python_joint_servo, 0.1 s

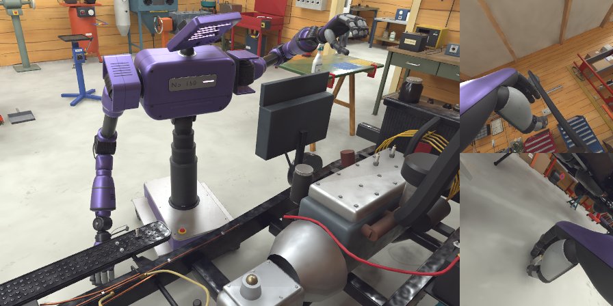R joints -25 7 11 70 -45 4 60, 239 -546 29, 7 -1 -100, 96 -26 7, 32, tips 27 51 217, 37 109 219, 7 109 219, -22 110 213, -48 113 191. L joints 98 122 -54 135 56 -15 63, 566 631 1378, 92 -15 -37, -39 -7 -92, 66, tips 26 -36 218, 37 -128 220, 7 -127 219, -22 -129 213, -48 -132 191. Torso joints 293. Camera 1799 -675 1677, -77 43 -47, 46 88 5
right.servo_j([-0.434, 0.127, 0.191, 1.220, -0.777, 0.072, 1.050])
right.gripper.move(0.032)
right.move_thumb(0.027, 0.051, 0.217)
right.move_index(0.037, 0.109, 0.219)
right.move_middle(0.007, 0.109, 0.219)
right.move_ring(-0.022, 0.110, 0.213)
right.move_little(-0.048, 0.113, 0.191)
left.servo_j([1.702, 2.136, -0.948, 2.358, 0.974, -0.269, 1.107])
left.gripper.move(0.066)
left.move_thumb(0.026, -0.036, 0.218)
left.move_index(0.037, -0.128, 0.220)
left.move_middle(0.007, -0.127, 0.219)
left.move_ring(-0.022, -0.129, 0.213)
left.move_little(-0.048, -0.132, 0.191)
torso.move(0.293)

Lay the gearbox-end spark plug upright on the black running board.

right.servo_j([-0.426, 0.112, 0.213, 1.207, -0.786, 0.089, 1.034])
right.gripper.move(0.024)
right.move_thumb(0.026, 0.054, 0.217)
right.move_index(0.037, 0.104, 0.219)
right.move_middle(0.007, 0.104, 0.219)
right.move_ring(-0.022, 0.105, 0.213)
right.move_little(-0.048, 0.108, 0.191)
left.servo_j([1.702, 2.134, -0.946, 2.358, 0.974, -0.271, 1.107])
